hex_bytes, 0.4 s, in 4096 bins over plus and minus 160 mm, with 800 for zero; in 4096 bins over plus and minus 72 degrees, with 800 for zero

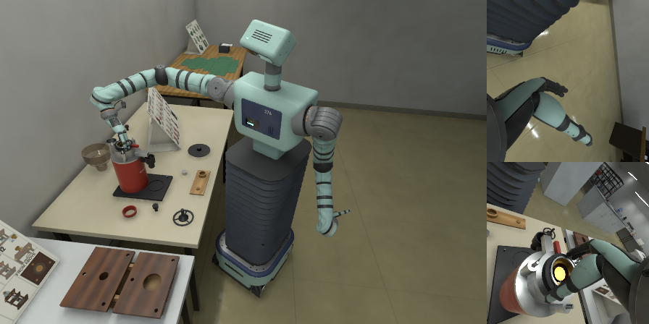R -487 656 934, 1 100 1, 63 0 -78, 78, tips 13 -6 105, 18 83 106, 3 87 105. L 549 981 868, 89 -7 46, 22 -82 -54, 81, tips 13 10 103, 18 -89 104, 3 -90 105. Base. Camera 1633, 3 62 79, 100 -5 0

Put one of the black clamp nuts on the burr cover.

8449B26107FE8029220187FF7F380080081F80080C80480B800800800800800800000800800800800800800800800800800800800
